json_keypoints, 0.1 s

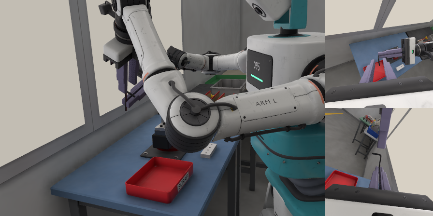R 506 -95 1130, 62 68 -39, 77 -44 46, 4. L 494 -33 1197, 14 -59 -79, -62 -68 39, 30. Base. Camera 398 788 1355, 1 -96 -27, -100 1 -6
{"right": {"points": [431.0, -176.2, 1177.3, 496.3, -89.6, 1124.5, 515.1, -100.4, 1135.8]}, "left": {"points": [477.1, 37.5, 1291.8, 478.8, -50.5, 1206.4, 509.9, -16.2, 1186.6]}, "base": [0.0, 0.0, 0.000]}

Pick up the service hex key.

{"right": {"points": [431.0, -176.2, 1177.4, 497.7, -90.4, 1125.5, 513.4, -99.4, 1134.9]}, "left": {"points": [476.6, 37.6, 1291.6, 478.5, -50.4, 1206.3, 509.6, -16.1, 1186.4]}, "base": [1.8, 0.0, -0.111]}
